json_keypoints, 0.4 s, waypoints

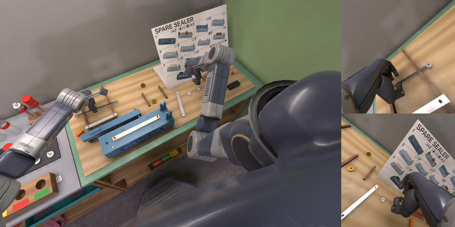R 484 -375 126, 0 0 -100, 100 -4 0, 15, tips 17 26 106, 17 68 108, 6 43 74, -10 40 66, -22 39 59. L 631 79 37, 0 0 -100, -100 8 0, 8, tips 17 -30 106, 18 -63 108, 6 -43 74, -10 -40 66, -22 -39 60. Base. Head -30 60. Camera 92 -34 683, 43 -25 -87, -50 -87 0
{"right": {"points": [484.1, -374.9, 245.6, 466.4, -374.3, 125.7, 501.0, -375.7, 125.5], "thumb": [17.1, 25.9, 106.5], "index": [17.1, 67.8, 108.1], "middle": [6.1, 43.2, 73.7], "ring": [-10.0, 40.0, 66.1], "little": [-21.9, 39.3, 59.1]}, "left": {"points": [631.0, 79.0, 156.7, 616.5, 79.8, 36.7, 644.6, 77.5, 36.6], "thumb": [17.5, -30.3, 106.4], "index": [18.0, -63.4, 107.9], "middle": [6.5, -43.5, 74.3], "ring": [-9.9, -40.5, 65.9], "little": [-21.7, -39.0, 59.8]}, "base": [0.0, 0.0, 0.000], "head": [-0.524, 1.046]}

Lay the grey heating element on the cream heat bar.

{"right": {"points": [484.2, -374.7, 246.1, 466.4, -374.0, 126.1, 501.2, -375.5, 126.0], "index": [17.4, 67.6, 108.1], "middle": [6.1, 43.3, 73.3], "ring": [-10.0, 40.1, 66.0], "little": [-21.6, 39.3, 59.1]}, "left": {"points": [631.3, 79.3, 132.2, 616.6, 80.1, 12.3, 645.1, 77.8, 12.1], "thumb": [18.0, -30.8, 106.8], "index": [18.0, -63.1, 108.0], "middle": [6.4, -44.1, 74.3], "ring": [-10.1, -40.5, 65.2], "little": [-20.8, -39.0, 59.5]}, "base": [0.0, -0.2, 0.000]}
